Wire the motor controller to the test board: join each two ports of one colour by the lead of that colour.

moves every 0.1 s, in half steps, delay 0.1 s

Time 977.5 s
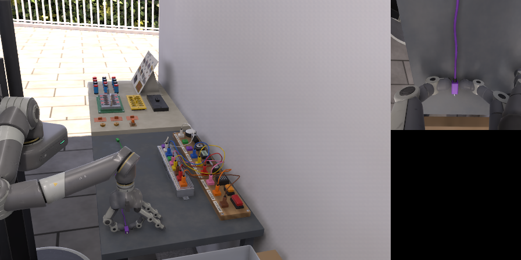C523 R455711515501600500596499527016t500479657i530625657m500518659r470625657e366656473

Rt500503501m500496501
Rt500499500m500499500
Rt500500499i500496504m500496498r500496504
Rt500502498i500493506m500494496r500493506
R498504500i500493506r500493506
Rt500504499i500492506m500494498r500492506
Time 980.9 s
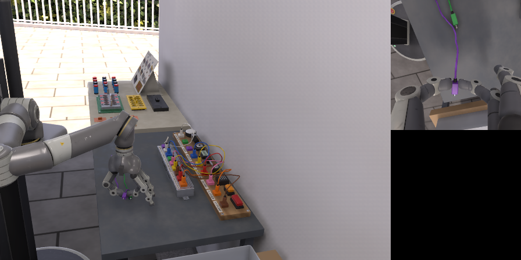C523 R451684532500600499600500494009t500481657i530595677m500514659r470598675e375625469

R489474592502566500500e551414525
R489478596502566500500e556418533
R491480595502566500500e558424540
R493484595502568500500e559424548
R496486597504566500500e558432553
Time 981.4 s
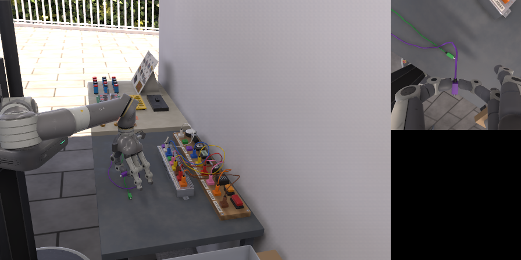C523 R448678558500600499576499435009t500481657i530595677m500514659r470598675e390601477

R498486597506566495500e552438555
R499490593509564487500e539444552
R499492591510562481500e531446553
R501492588508560477500e532440563
R505492586505558473500e534430581
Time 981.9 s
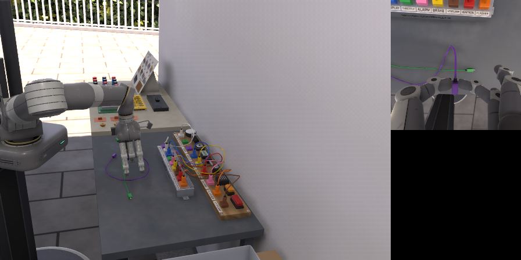C523 R448675585511599501523499403009t500481657i530595677m500514659r470598675e404582493

R506494580503554474500e534424597
R505496574502550476500e533426613
R507498568500546478500e534444615
R508498561496542482500e531462613
R510498555494538482500e526468616
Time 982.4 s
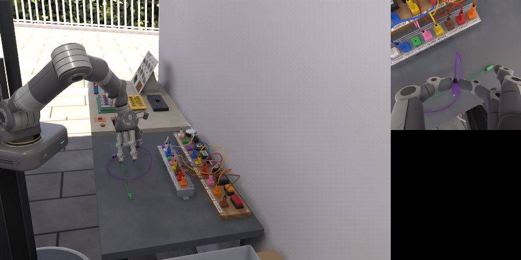C523 R450674606532594491474499404009t500481657i530595677m500514659r470598675e414563523

R510498555494536482500e518470619
R510498557494530482500e514480619
R512498559492526485500e514492615
R514500559490526485500e513504613
R518500562488520483500e511514613
